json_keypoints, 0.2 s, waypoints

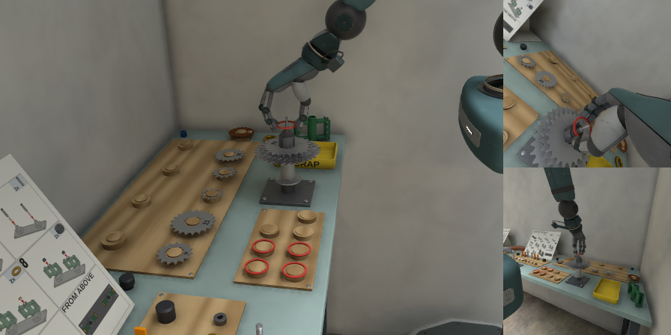R 491 1 164, 1 -1 -100, 100 -2 1, 36, tips 15 20 124, 24 71 125, 7 72 125. Base. Camera 329 951 533, 22 -87 -44, -97 -22 -5
{"arm": {"points": [490.1, 2.2, 283.8, 463.0, 2.1, 163.6, 519.2, 0.7, 164.1], "thumb": [15.1, 20.4, 123.8], "index": [24.2, 71.2, 125.1], "middle": [6.7, 72.1, 124.9]}, "base": [0.0, 0.0, 0.000]}

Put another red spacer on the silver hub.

{"arm": {"points": [489.8, 1.2, 268.6, 470.3, 0.7, 148.4, 512.0, -0.2, 148.8], "thumb": [16.0, 29.4, 122.1], "index": [23.4, 67.0, 124.4], "middle": [6.5, 68.2, 123.7]}, "base": [0.1, 0.0, 0.000]}
